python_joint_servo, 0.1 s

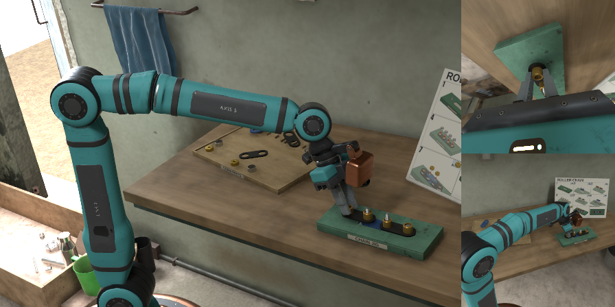R joints 45 -3 109 -15 56 42, 468 -479 913, 6 -37 -92, 99 16 0, 20. Camera -495 -1451 1809, 49 74 -46, 78 -61 -14
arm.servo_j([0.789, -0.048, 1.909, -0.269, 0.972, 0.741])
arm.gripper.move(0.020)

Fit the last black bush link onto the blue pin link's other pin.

arm.servo_j([0.788, -0.045, 1.919, -0.273, 0.959, 0.747])
arm.gripper.move(0.000)
